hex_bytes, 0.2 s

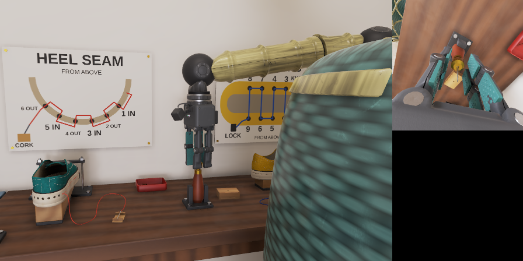R 9 189 793, 1 100 1, -45 0 90, 31. Camera 315, 0 14 99, 100 -2 0

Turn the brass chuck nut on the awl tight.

7FF8048068048132B8B80
